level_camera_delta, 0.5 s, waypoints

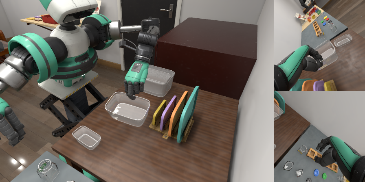R -292 311 265, 1 100 -1, 87 -1 -49, 24, tips 15 27 124, 24 66 125, 6 66 125, -10 40 66, -21 39 59. L -18 413 553, 0 100 -1, 43 1 90, 0, tips 15 -41 124, 23 -53 126, 6 -54 125, -10 -42 56, -22 -42 51. Base. Camera 1427, 0 58 81, 100 0 0

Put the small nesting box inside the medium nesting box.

R500500500t500500500i500499500m500500500r500500500l500500500 L534502634501504501501t503480492i498511495m500510495r500499499l500500500 B500500500
